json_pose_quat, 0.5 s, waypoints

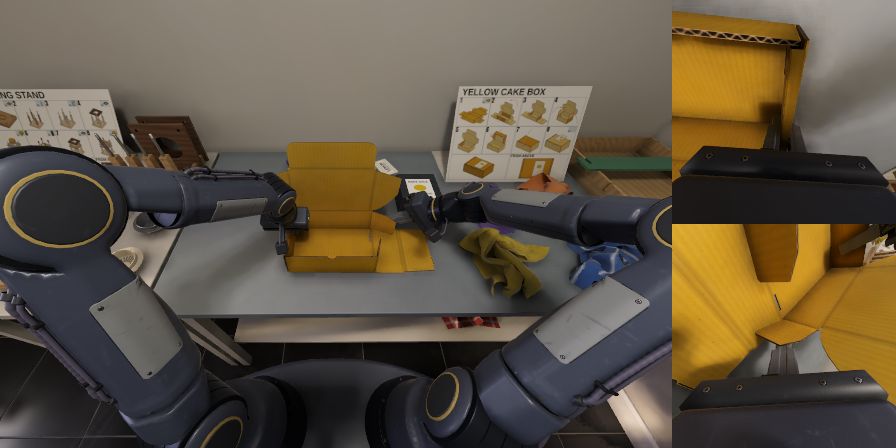R 514 -163 56, 36 66 -66, 22 62 75, 0. L 481 121 41, 33 0 -94, 1 100 0, 9. Base. Head 0 50. Camera 49 -1 591, 64 0 -77, 0 -100 0
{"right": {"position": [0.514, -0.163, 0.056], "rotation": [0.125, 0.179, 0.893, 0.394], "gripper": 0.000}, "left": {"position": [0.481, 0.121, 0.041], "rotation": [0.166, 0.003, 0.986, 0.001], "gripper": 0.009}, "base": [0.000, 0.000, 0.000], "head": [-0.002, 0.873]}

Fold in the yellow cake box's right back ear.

{"right": {"position": [0.484, -0.141, 0.058], "rotation": [0.124, 0.047, 0.919, 0.371], "gripper": 0.001}, "left": {"position": [0.482, 0.121, 0.040], "rotation": [0.166, -0.001, 0.986, 0.002], "gripper": 0.000}}
